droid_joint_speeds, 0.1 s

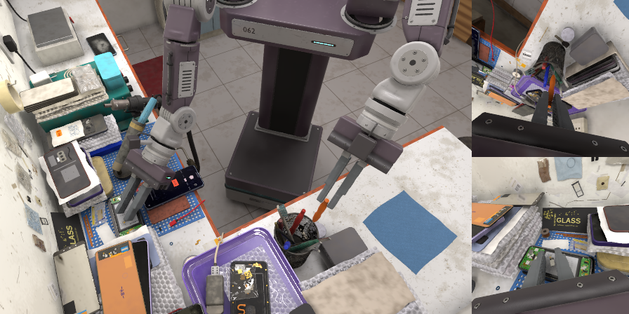R joints 0 75 77 33 -30 162, 695 -263 47, 77 -28 -57, -34 -94 0, 20. L joints 7 37 97 62 22 -81, 617 168 219, 59 -26 -77, 35 94 -4, 11. Torso joints 654. Camera 931 88 757, -54 -17 -82, -30 96 0

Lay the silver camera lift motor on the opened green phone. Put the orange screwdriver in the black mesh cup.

[-0.06, -0.46, 0.60, -0.03, -0.13, 0.10, 0.82, -0.02, 0.37, -0.31, -0.21, 0.08, 0.13, 1.00, 0.000]
